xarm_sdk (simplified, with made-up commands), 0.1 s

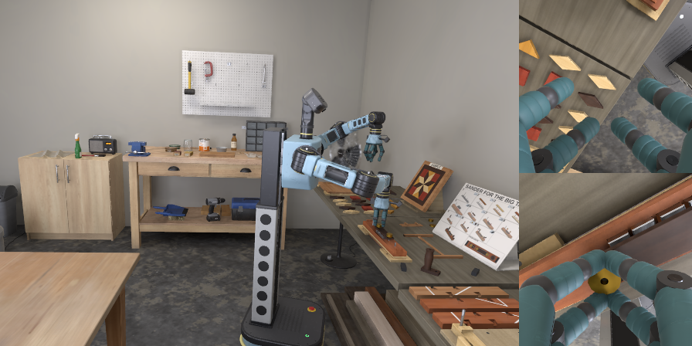R 436 -22 77, 0 0 -100, -19 -98 0, 0, tips 19 -6 131, 19 5 131, -19 7 131, -19 -4 131. L 393 251 347, 0 -1 -100, -69 -73 0, 48, tips 19 32 131, 19 -32 131, -19 -13 131, -19 12 131. Base. Camera 236 -1767 660, -22 95 -21, 97 23 4
right.set_servo_cartesian([435.6, -22.3, 76.8, -179.8, 0.3, -11.0])
right.set_gripper_position(0)
right.move_thumb(19.0, -5.7, 131.4)
right.move_index(18.6, 5.3, 130.8)
right.move_middle(-18.6, 6.9, 131.2)
right.move_ring(-18.6, -4.1, 130.6)
left.set_servo_cartesian([393.5, 251.2, 346.9, 179.8, -0.3, -43.3])
left.set_gripper_position(364)
left.move_thumb(18.5, 32.1, 130.8)
left.move_index(18.6, -32.0, 130.7)
left.move_middle(-18.6, -12.6, 130.6)
left.move_ring(-18.6, 12.5, 131.0)
base.move(0.0, 0.0, 0.0)

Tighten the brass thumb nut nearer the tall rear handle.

right.set_servo_cartesian([435.9, -22.0, 76.4, -179.8, 0.3, -50.5])
right.move_thumb(18.9, 3.1, 127.1)
right.move_index(18.6, -6.4, 125.0)
right.move_middle(-18.6, -7.7, 124.4)
right.move_ring(-18.6, 7.0, 125.0)
left.set_servo_cartesian([393.4, 251.0, 346.9, 179.8, -0.3, -43.3])
left.set_gripper_position(367)
left.move_thumb(18.5, 32.1, 130.6)
left.move_index(18.6, -32.2, 130.8)
left.move_middle(-18.6, -13.0, 130.6)
left.move_ring(-18.6, 13.2, 130.3)
base.move(0.0, -0.1, 0.0)
